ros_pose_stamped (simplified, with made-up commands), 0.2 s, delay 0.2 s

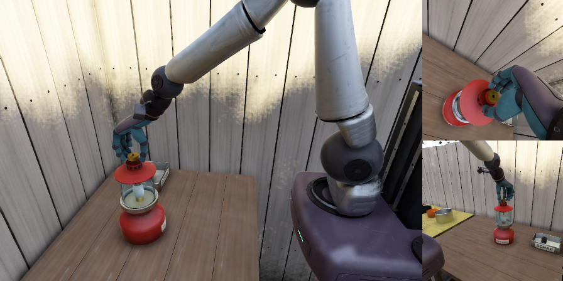R 576 -97 1095, -1 0 -100, 99 -13 -1, 38, tips 15 20 125, 21 73 126, 4 74 125, -13 74 122, -27 76 109. Base. Camera 312 483 1457, 8 -88 -46, -100 -9 1
pose: {position: {x: 0.5761, y: -0.0972, z: 1.0946}, orientation: {x: -0.752, y: -0.659, z: 0.005, w: 0.003}}
gripper: {position: 0.0383}
thumb: {thumb_x: 0.0149, thumb_y: 0.0201, thumb_z: 0.1247}
index: {index_x: 0.0214, index_y: 0.0733, index_z: 0.1255}
middle: {middle_x: 0.0039, middle_y: 0.0736, middle_z: 0.1252}
ring: {ring_x: -0.0125, ring_y: 0.0741, ring_z: 0.1219}
little: {little_x: -0.0272, little_y: 0.0760, little_z: 0.1091}
base: {forward: 0.0000, left: 0.0000, turn_left: 0.000}

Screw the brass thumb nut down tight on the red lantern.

pose: {position: {x: 0.5752, y: -0.0992, z: 1.0972}, orientation: {x: -0.497, y: -0.868, z: 0.001, w: 0.001}}
gripper: {position: 0.0386}
thumb: {thumb_x: 0.0152, thumb_y: 0.0208, thumb_z: 0.1239}
index: {index_x: 0.0213, index_y: 0.0733, index_z: 0.1256}
middle: {middle_x: 0.0039, middle_y: 0.0737, middle_z: 0.1252}
ring: {ring_x: -0.0125, ring_y: 0.0745, ring_z: 0.1219}
little: {little_x: -0.0271, little_y: 0.0761, little_z: 0.1091}
